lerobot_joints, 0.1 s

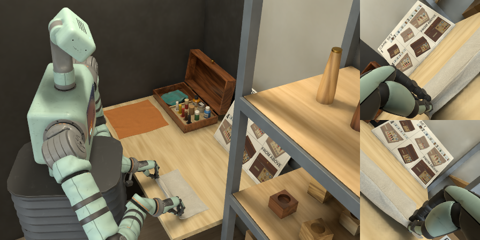R joints 31 49 -80 114 -16 -61 109, 379 -106 31, 37 16 -91, 84 36 40, 0, tips 13 31 105, 18 41 105, 3 38 105. L joints 3 18 -67 111 -17 -115 126, 295 94 30, 37 16 -91, -84 -36 -41, 0, tips 13 -32 105, 18 -43 106, 3 -38 103. Torso joints 300. Base. Camera 313 -1149 1218, 5 81 -59, 100 -6 0
{"right_j1.pos": 31.0, "right_j2.pos": 48.9, "right_j3.pos": -80.4, "right_j4.pos": 114.3, "right_j5.pos": -16.2, "right_j6.pos": -60.6, "right_j7.pos": 108.8, "right_grip.pos": 0, "right_thumb_x.pos": 12.5, "right_thumb_y.pos": 31.4, "right_thumb_z.pos": 105.1, "right_index_x.pos": 17.6, "right_index_y.pos": 40.6, "right_index_z.pos": 105.0, "right_middle_x.pos": 3.3, "right_middle_y.pos": 38.1, "right_middle_z.pos": 105.2, "left_j1.pos": 2.6, "left_j2.pos": 18.2, "left_j3.pos": -66.7, "left_j4.pos": 111.1, "left_j5.pos": -17.4, "left_j6.pos": -114.9, "left_j7.pos": 126.0, "left_grip.pos": 0, "left_thumb_x.pos": 13.4, "left_thumb_y.pos": -31.9, "left_thumb_z.pos": 105.1, "left_index_x.pos": 18.2, "left_index_y.pos": -42.6, "left_index_z.pos": 105.7, "left_middle_x.pos": 2.6, "left_middle_y.pos": -37.7, "left_middle_z.pos": 103.1, "t1.pos": 299.9, "forward.pos": 0.0, "left.pos": 0.0, "turn_left.pos": 0.0}

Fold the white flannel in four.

{"right_j1.pos": 31.0, "right_j2.pos": 48.9, "right_j3.pos": -80.4, "right_j4.pos": 114.4, "right_j5.pos": -16.2, "right_j6.pos": -60.6, "right_j7.pos": 108.8, "right_grip.pos": 1, "right_thumb_x.pos": 14.5, "right_thumb_y.pos": 49.4, "right_thumb_z.pos": 96.6, "right_index_x.pos": 16.6, "right_index_y.pos": 32.6, "right_index_z.pos": 100.5, "right_middle_x.pos": 3.8, "right_middle_y.pos": 38.1, "right_middle_z.pos": 102.7, "left_j1.pos": 2.5, "left_j2.pos": 18.2, "left_j3.pos": -66.7, "left_j4.pos": 111.1, "left_j5.pos": -17.4, "left_j6.pos": -114.9, "left_j7.pos": 126.0, "left_grip.pos": 0, "left_thumb_x.pos": 14.9, "left_thumb_y.pos": -49.4, "left_thumb_z.pos": 96.6, "left_index_x.pos": 16.7, "left_index_y.pos": -33.1, "left_index_z.pos": 100.7, "left_middle_x.pos": 3.6, "left_middle_y.pos": -40.7, "left_middle_z.pos": 103.1, "t1.pos": 299.9, "forward.pos": 0.0, "left.pos": 0.0, "turn_left.pos": 0.0}
